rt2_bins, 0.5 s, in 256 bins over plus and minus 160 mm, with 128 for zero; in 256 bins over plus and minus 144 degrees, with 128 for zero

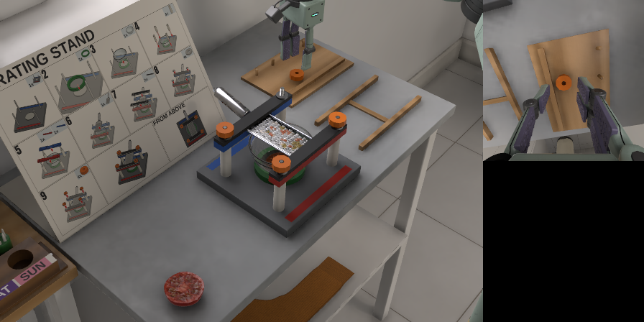R 762 50 70, 0 0 -100, 100 8 0, 44. Base. Camera -204 772 882, 63 -38 -68, -51 -86 0

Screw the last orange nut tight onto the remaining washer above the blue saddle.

0 129 128 121 128 128 128 161 128 128 128
